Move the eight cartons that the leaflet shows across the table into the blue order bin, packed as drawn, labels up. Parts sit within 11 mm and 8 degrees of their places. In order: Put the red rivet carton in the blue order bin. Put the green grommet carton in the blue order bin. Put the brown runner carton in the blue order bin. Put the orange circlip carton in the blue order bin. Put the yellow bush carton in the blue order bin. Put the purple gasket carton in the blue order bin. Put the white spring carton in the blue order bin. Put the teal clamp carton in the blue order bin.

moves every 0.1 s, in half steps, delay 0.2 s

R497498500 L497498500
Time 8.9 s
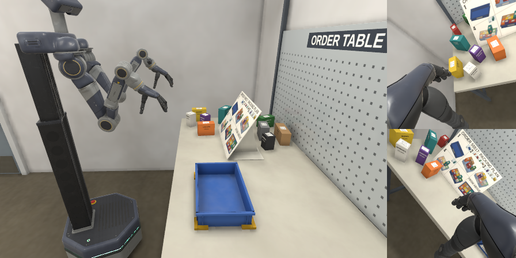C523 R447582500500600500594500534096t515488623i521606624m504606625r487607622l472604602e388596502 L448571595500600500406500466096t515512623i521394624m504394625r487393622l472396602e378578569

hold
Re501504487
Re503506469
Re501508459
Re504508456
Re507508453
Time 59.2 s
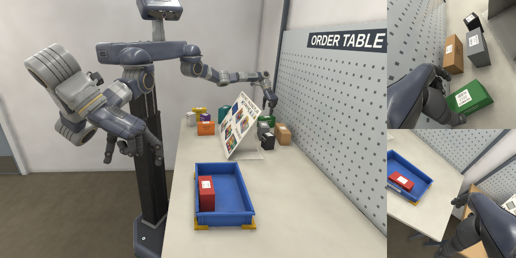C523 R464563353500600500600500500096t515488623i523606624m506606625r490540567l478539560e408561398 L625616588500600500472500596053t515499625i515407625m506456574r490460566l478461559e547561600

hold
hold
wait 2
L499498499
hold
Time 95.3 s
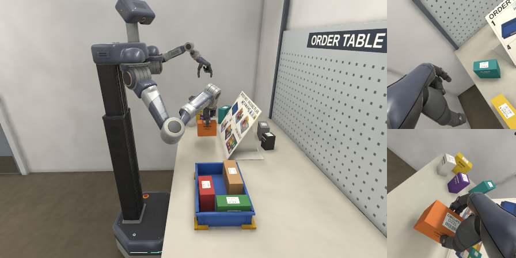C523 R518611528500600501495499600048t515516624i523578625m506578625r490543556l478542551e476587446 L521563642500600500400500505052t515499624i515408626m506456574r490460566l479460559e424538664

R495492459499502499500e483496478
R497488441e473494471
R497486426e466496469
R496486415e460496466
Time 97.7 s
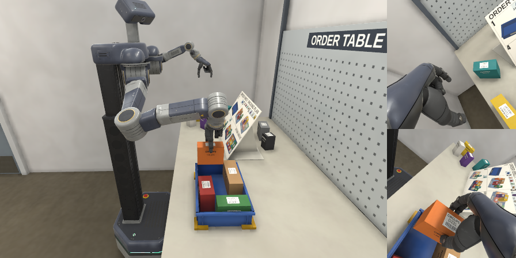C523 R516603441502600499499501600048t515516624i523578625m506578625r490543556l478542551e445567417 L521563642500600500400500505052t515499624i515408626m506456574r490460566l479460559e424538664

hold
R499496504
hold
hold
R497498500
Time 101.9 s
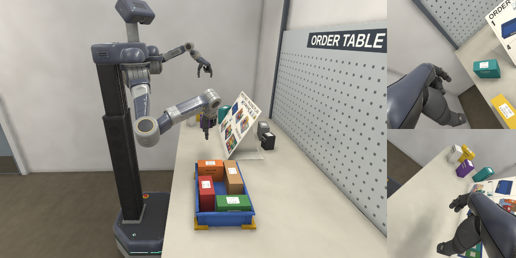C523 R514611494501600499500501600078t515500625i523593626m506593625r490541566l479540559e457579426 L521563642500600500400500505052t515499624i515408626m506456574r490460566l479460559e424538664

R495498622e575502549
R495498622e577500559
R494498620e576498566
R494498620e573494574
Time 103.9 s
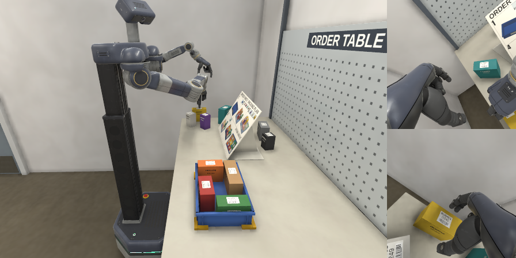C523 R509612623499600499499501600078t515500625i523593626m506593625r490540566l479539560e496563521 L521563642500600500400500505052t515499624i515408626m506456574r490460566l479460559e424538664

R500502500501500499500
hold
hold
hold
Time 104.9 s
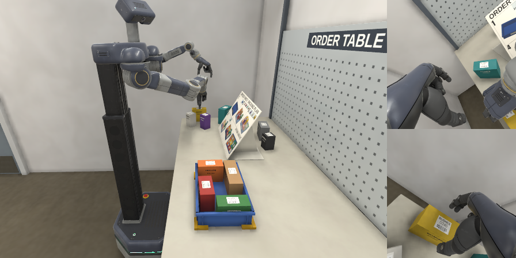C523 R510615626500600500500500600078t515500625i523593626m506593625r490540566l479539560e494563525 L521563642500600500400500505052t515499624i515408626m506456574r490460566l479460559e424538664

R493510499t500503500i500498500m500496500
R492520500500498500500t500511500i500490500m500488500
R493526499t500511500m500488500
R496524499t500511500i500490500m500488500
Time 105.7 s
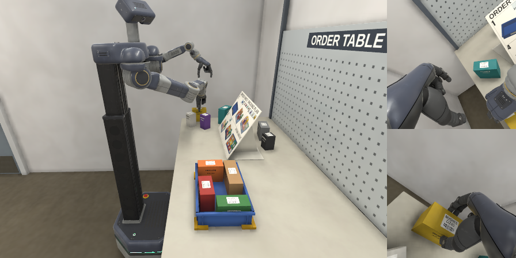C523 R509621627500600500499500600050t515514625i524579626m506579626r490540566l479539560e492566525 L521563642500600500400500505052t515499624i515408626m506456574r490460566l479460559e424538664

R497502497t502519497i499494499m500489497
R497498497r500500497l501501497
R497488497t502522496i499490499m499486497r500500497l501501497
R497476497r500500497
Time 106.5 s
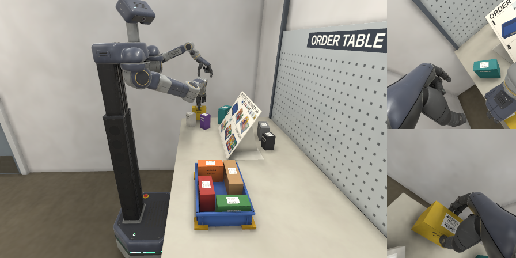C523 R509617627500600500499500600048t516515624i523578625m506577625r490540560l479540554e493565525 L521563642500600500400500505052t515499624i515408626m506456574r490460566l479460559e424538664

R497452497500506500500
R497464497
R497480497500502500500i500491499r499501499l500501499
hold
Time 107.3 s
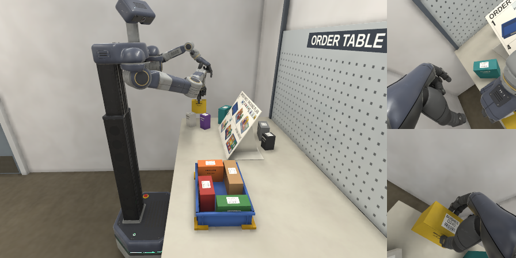C523 R509605627500600500504500600048t515515624i524578625m506577625r490541557l478541551e496559524 L521563642500600500400500505052t515499624i515408626m506456574r490460566l479460559e424538664

R501440448500512500500
R502446421500516500500e536488429
R505458398500518500500e536498406
R506474383499522501500e527512395
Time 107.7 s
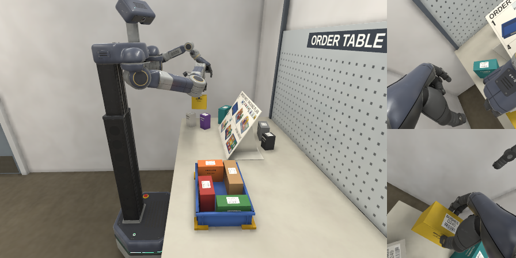C523 R509593619500600500510500599048t515515624i524578625m506577625r490543556l478542551e501556517 L521563642500600500400500505052t515499624i515408626m506456574r490460566l479460559e424538664

R506488374499524501500e519514392
R506496374499524501500e508520390
R506500374499524501500e496522393
R506502374499526501500e488518393
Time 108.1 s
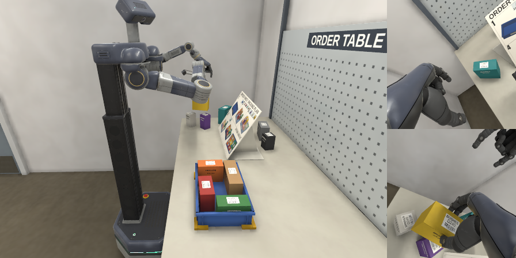C523 R511589593501600501527499596048t515515624i524578625m506577625r490543556l478541551e507558494 L521563642500600500400500505052t515499624i515408626m506456574r490460566l479460559e424538664

R506502374499526501500e478520391
R506502374499526501500e467524397
R506504374499528501500e457522399
R507502373497528500500e447520400
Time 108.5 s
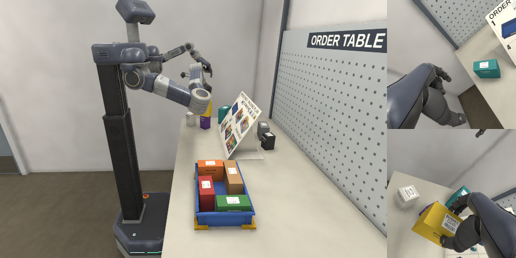C523 R513590565500600501546499589048t515515624i524578625m506577625r490543556l478541551e505563469 L521563642500600500400500505052t515499624i515408626m506456574r490460566l479460559e424538664

R507502373497528500500e437518404
R506502374499530501500e426518407
R506502374499530501500e416518414
R507502373499528501500e407516423
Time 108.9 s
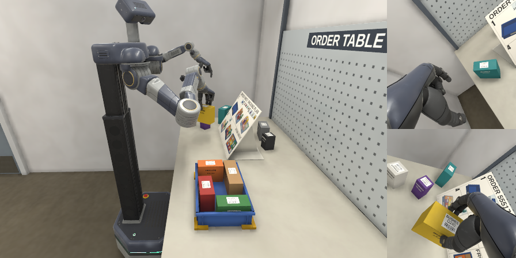C523 R515591537501600501564499577048t515515624i524578625m506577625r490543556l478541551e492568447 L521563642500600500400500505052t515499624i515408626m506456574r490460566l479460559e424538664

R507502375499528501500e402516432
R507502375499528501500e399512443
R507502375499528501500e396512454
R507502375497528500500e399510465
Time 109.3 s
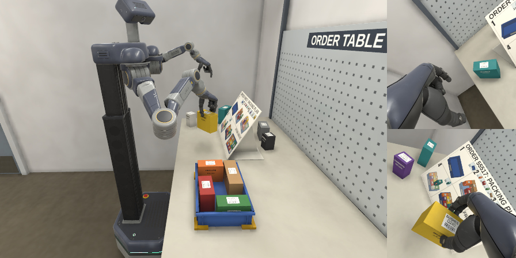C523 R517591510500600501579499561048t515515624i524578625m506577625r490543556l478541551e471572429 L521563642500600500400500505052t515499624i515408626m506456574r490460566l479460559e424538664

R507502375497528500500e405508477
R507502375499528501500e412506484
R506500377500526500500e422502491
R507500375500526500500t499522496e433500496
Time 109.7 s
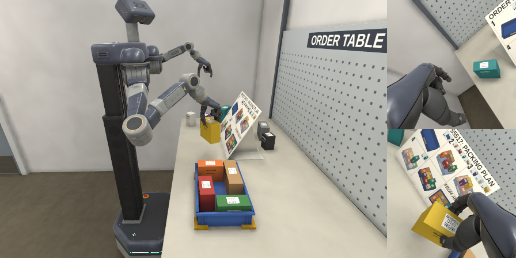C523 R519593482500600500591500542048t515515624i524578625m506577625r490543556l478541551e448575421 L521563642500600500400500505052t515499624i515408626m506456574r490460566l479460559e424538664

R507500375499526501500e446498498
R506502377497526500500e458494500
R507502378497524500500e467494499
R506504385500522500500e477492497
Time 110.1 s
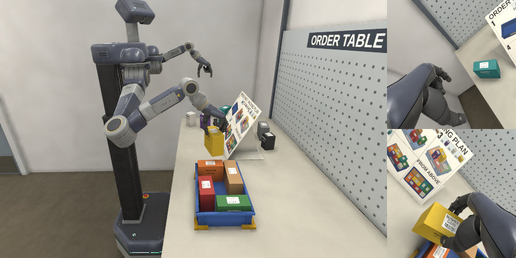C523 R521594454500600500597500523048t514515624i524578625m506577625r490543556l478541551e432576421 L521563642500600500400500505052t515499624i515408626m506456574r490460566l479460559e424538664

R506504397500518500500e484494496
R504506414499514499500t502522496m500486497e491494497
R504508431499512499500
R502510452497510500500
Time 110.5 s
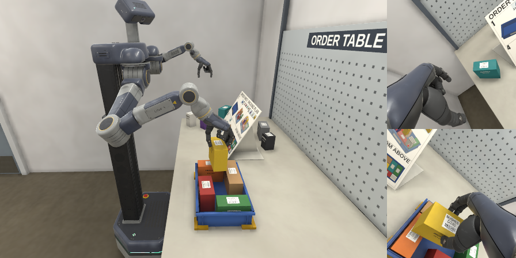C523 R523595430499600500600501508048t513515624i524577625m506577625r490543556l478541551e427574420 L521563642500600500400500505052t515499624i515408626m506456574r490460566l479460559e424538664

R500510472
R498506487
hold
hold
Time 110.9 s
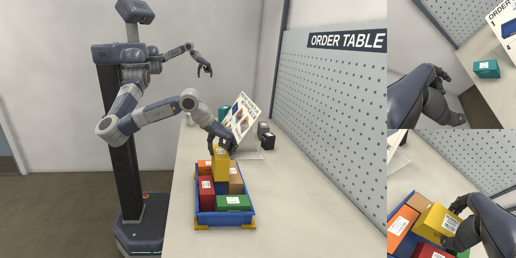C523 R524598420499600499600501502048t514515624i524577625m507577626r490543556l478541551e426574420 L521563642500600500400500505052t515499624i515408626m506456574r490460566l479460559e424538664

hold
hold
hold
R496496504
R497496506t503522496i499491499
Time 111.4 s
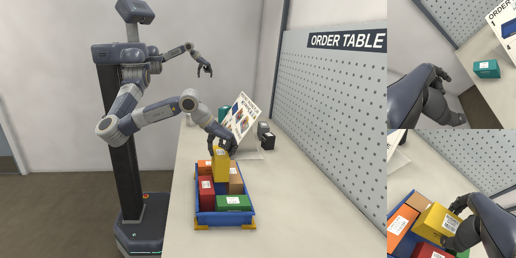C523 R524599420499600499600501502048t514515624i524577625m507577626r490543556l478541551e426575421 L521563642500600500400500505052t515499624i515408626m506456574r490460566l479460559e424538664

hold
hold
hold
R497502500500502497500
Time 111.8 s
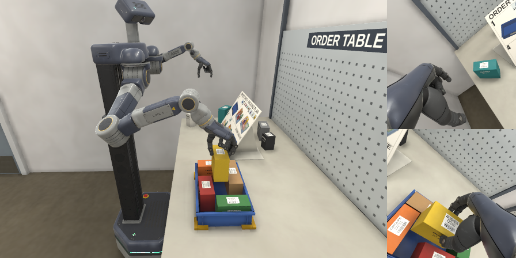C523 R524599420499600499600501502048t516515625i524578626m507577626r490543556l478541551e426575421 L521563642500600500400500505052t515499624i515408626m506456574r490460566l479460559e424538664

R499510501499502496500
R497516503
R497522500t500523496
R497532500
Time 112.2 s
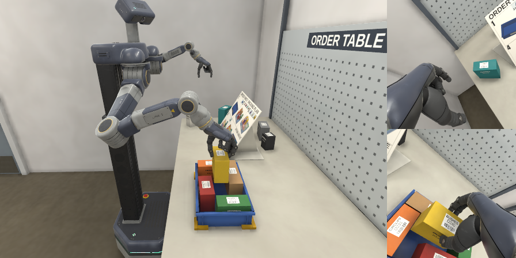C523 R524601420501600498600499501048t516515625i524578626m507577626r490543556l478541551e425576422 L521563642500600500400500505052t515499624i515408626m506456574r490460566l479460559e424538664

R497540500e493516513
R499544501e492516514
R497546500e494520517
R497542500e496520516
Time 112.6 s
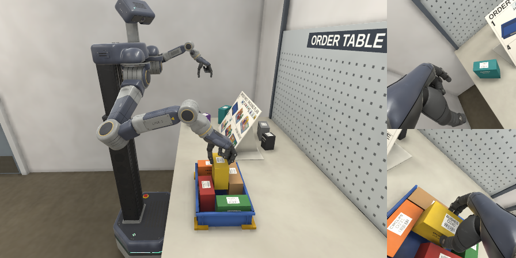C523 R524609420501600498600499502048t515515625i524577626m507577626r490543556l478541551e424580425 L521563642500600500400500505052t515499624i515408626m506456574r490460566l479460559e424538664

R499534501e497516511
R499526501e499512510
R499516501e499508507
R496506501e500502503
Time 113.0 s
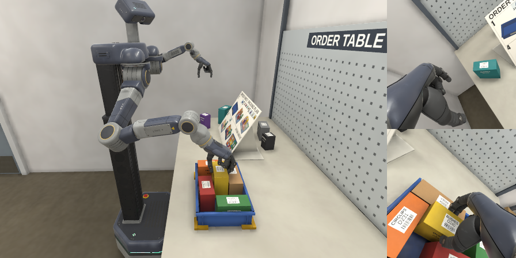C523 R524619420501600498600499501048t515515625i524577626m507577626r490543556l478542551e423584428 L521563642500600500400500505052t515499624i515408626m506456574r490460566l479460559e424538664

hold
hold
hold
hold
R499498501t500517497i499494499m500490497
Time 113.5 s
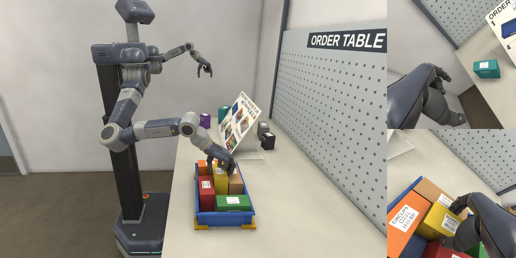C523 R524621420501600498600499501048t515515625i524578626m507577626r490543556l478541551e422586429 L521563642500600500400500505052t515499624i515408626m506456574r490460566l479460559e424538664

Rt500506499i500498499m500496499
R497496500t500499500i500501500m500501500
R497492500t500498500i500502500m500502500
R497482500t500497500i500503500m500503500
R499472504t500496500i500504500m500504500
R499466521500496500500t500490500i500511500m500511500r500499502l500500503
R498464542500488500500t500489500i500512500m500513499r500498506l500499503
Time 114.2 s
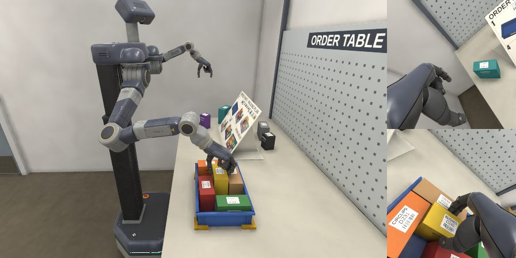C523 R524619421501600498600499501053t515512624i523580625m507580626r490543556l478541551e422585429 L521563642500600500400500505052t515499624i515408626m506456574r490460566l479460559e424538664

R495472574500478500500r500499504l501498506e506492491
R495482599500468500500t500497500e508496494
R495488616501462501500m500501500r500500502l500500503e517500497
R495492624501456501500l500500502e527502498
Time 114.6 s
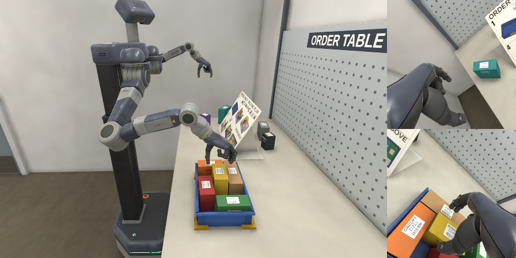C523 R524612430502600498599499511077t515501625i524593625m507593625r490541561l478540555e423583427 L521563642500600500400500505052t515499624i515408626m506456574r490460566l479460559e424538664

R494496626501454501500r500500502e535502495
R494498626501452501500r500500502e545500494
R495498624500450500500r500500502l500500501e558498495
R495498627501448499500r500500502e568498499
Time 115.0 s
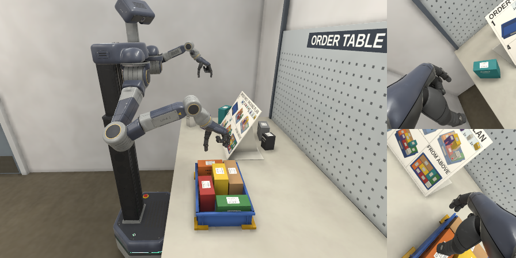C523 R523610457501600499591499542079t515500625i524593625m507594625r490541563l479540558e429583426 L521563642500600500400500505052t515499624i515408626m506456574r490460566l479460559e424538664

R495498627503448500500e579496502
R494498626501448501500r500499501e591492508
R495498624500448500500e599490516
R495498624501448499500e605488527
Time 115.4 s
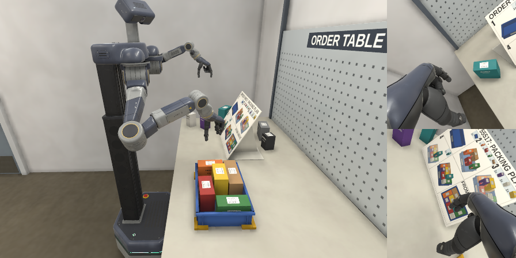C523 R522610486501600499567499574079t515500625i524593625m507594625r490541565l478539559e444582426 L521563642500600500400500505052t515499624i515408626m506456574r490460566l479460559e424538664

R494498626503446500500e609486540
R494498626501446501500e611484556
R494498626500448500500e608480570
R497498626501450499500e601478583
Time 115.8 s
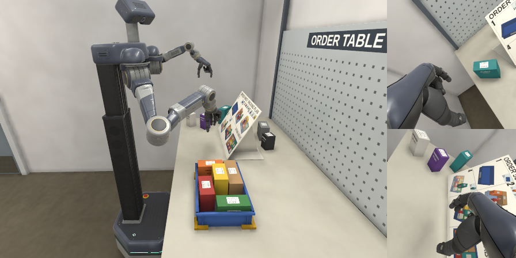C523 R521610514501600500532500595079t515500625i524593625m507594625r490540566l478539559e468579432 L521563642500600500400500505052t515499624i515408626m506456574r490460566l479460559e424538664

R497498626503450500500e594478595
R494498626503450500500e584476608
R494498626501452499500e570474620
R495498624501454499500e556470628
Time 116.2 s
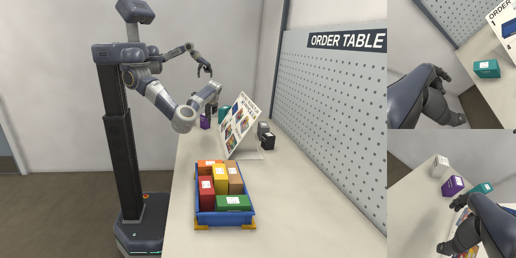C523 R521610543500600500492500600079t515500625i524593625m507594625r490540566l478539559e491574450 L521563642500600500400500505052t515499624i515408626m506456574r490460566l479460559e424538664

R497502617501458499500e541472630
R497504606501464499500e525474626
R497508589500472500500e509478610
R498510571503478500500e499482592
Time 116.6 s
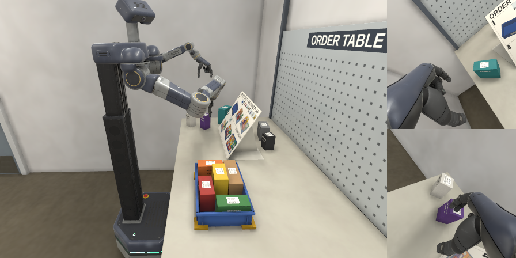C523 R520610571500600500458500591079t515500625i524593625m507594625r490540566l478539559e504568478 L521563642500600500400500505052t515499624i515408626m506456574r490460566l479460559e424538664

R498516545503484500500
R497518525501492499500
R499510510
R499502501
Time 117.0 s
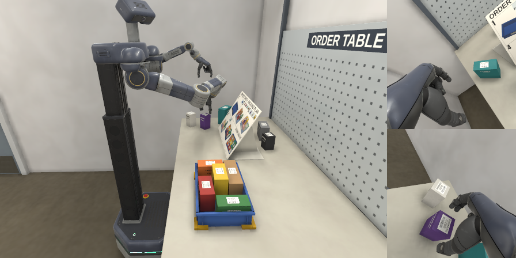C523 R519612587499600500442500581079t515500625i524593625m507594625r490540566l478539559e505564499 L521563642500600500400500505052t515499624i515408626m506456574r490460566l479460559e424537664

hold
hold
hold
hold
R497498494
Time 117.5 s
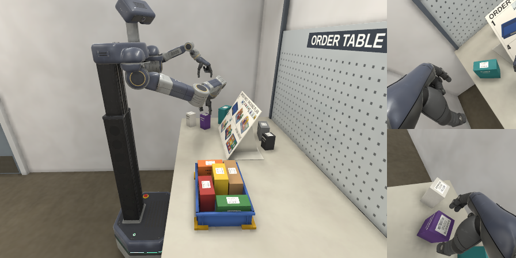C523 R519614589500600500441500581079t515500625i524593625m507594625r490540566l478539559e504564501 L521563642500600500400500505052t515499624i515408626m506456574r490460566l479460559e424538664

R499498493
hold
R497500497
hold
hold
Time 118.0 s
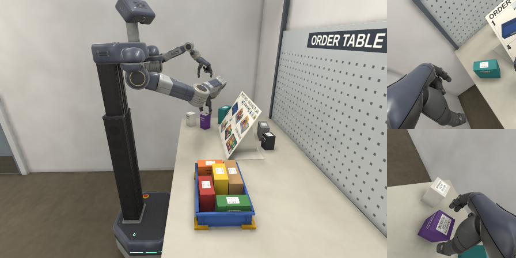C523 R519614588500600500441500581079t515500625i524593625m507594625r490540566l478539559e504564500 L521563642500600500400500505052t515499624i515408626m506456574r490460566l479460559e424538664

R496510499500498500500t500507500i500492500m499491500
R493520499t500511500i500488500m499488500
R493524499t500511500i500488500m500488500
R494522497t500510500i500488500m500488500
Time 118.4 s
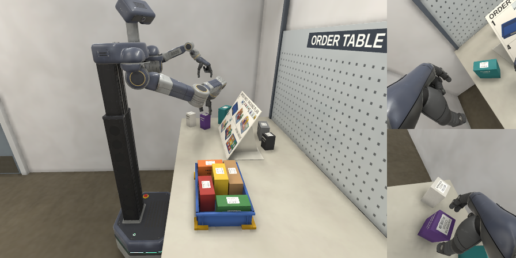C523 R519615588500600500441500581075t515502625i524591625m507592625r490540566l478540559e504564500 L521563642500600500400500505052t515499624i515408626m506456574r490460566l479460559e424538664

R496518499t500510500i500495500m500495500
R497512497t500503500i500499500
R497508497t501506499i500497499m500497499r500500499
R499506499t501514498i499492499m500493498r500500497l501500498
